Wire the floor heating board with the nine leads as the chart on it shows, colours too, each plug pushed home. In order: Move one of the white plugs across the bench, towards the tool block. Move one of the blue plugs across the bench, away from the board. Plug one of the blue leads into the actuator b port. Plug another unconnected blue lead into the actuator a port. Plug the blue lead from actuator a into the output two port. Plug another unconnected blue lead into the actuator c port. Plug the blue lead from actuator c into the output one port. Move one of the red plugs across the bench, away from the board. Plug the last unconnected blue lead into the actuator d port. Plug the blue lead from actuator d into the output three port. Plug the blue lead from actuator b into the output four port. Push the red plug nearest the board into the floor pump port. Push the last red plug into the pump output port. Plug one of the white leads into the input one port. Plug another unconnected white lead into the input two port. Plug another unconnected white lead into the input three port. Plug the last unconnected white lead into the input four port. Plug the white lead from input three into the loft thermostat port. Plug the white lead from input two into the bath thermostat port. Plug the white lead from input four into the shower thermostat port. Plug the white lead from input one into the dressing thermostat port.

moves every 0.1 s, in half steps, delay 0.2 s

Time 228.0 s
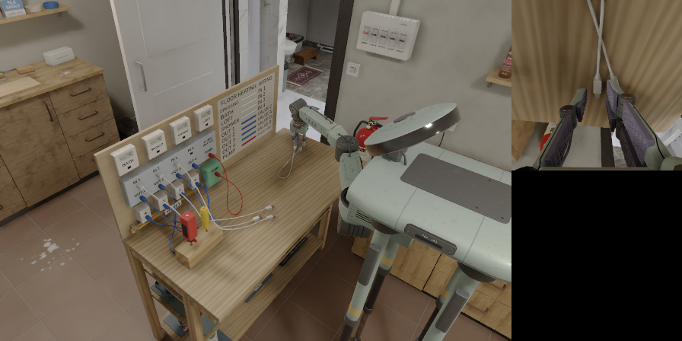C538 R559760653514597522415500552027e594709560

R512508516
R525514532
R528518537500502500500
R526520533500502500500
R517526520
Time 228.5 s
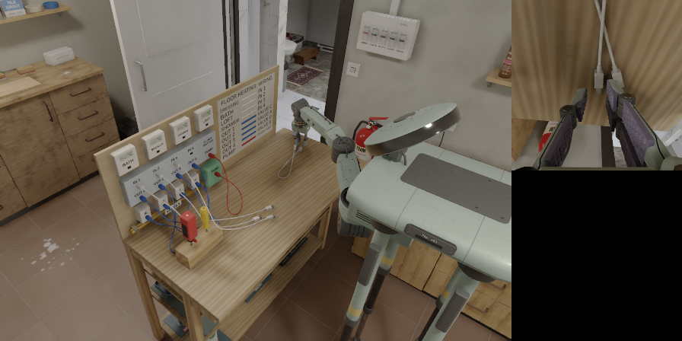C538 R563762657514597522415500553027e590711561

R505534509
R499524503
R497510499
R492502491
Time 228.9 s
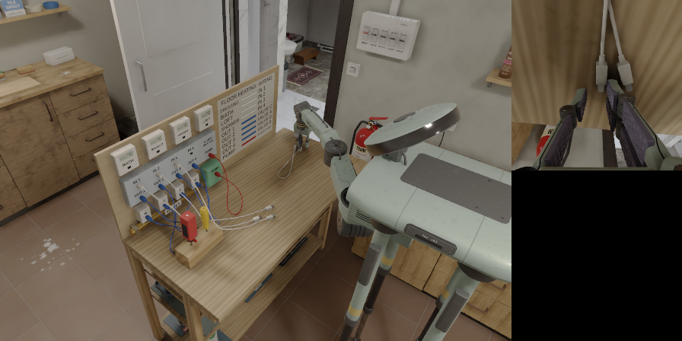C538 R565769661514597522415500553027e583715561

R486502480
R481500476e538490498
R480500474e533488497
R481502476e526490497
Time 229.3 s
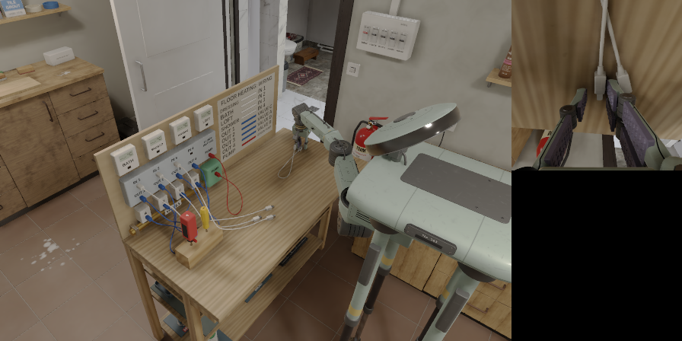C538 R563769658514596522415500553027e588715561

R483502480
R490500487
hold
hold
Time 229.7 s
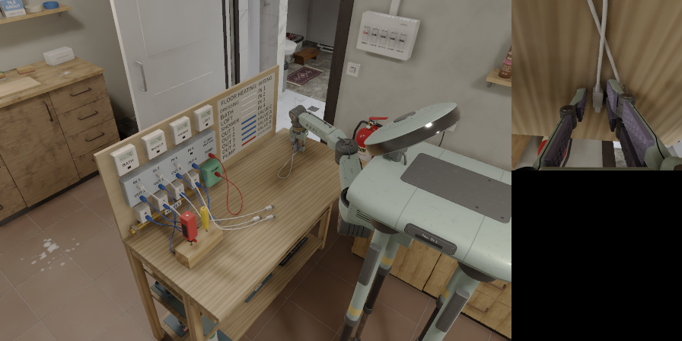C538 R559769653514596522415500553027e594713561

R500502500
hold
hold
hold
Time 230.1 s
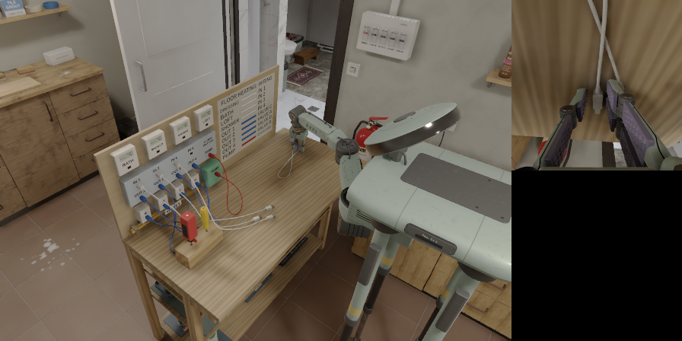C538 R559769653514597522415500553027e594713560

hold
hold
R499500503500500500473
hold
R500500500
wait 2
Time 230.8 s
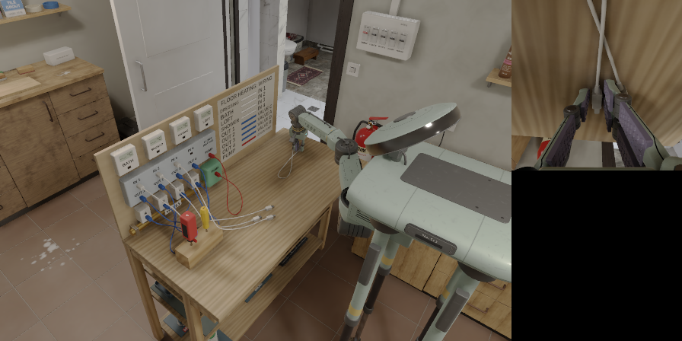C538 R559769653514597522415500553016e594713561

hold
R502486499
R505458497500496500500
R525436488500490500500
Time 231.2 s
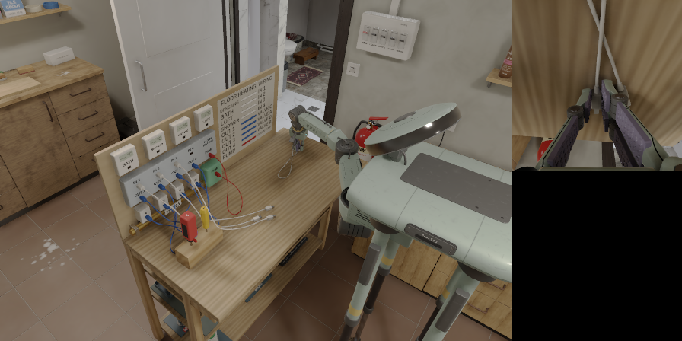C538 R559769653514597522415500553014e594713561

R553426472500482500500
R579428456498472501500e612456462
R586438445498466501500e620458451
R586444436498462501500
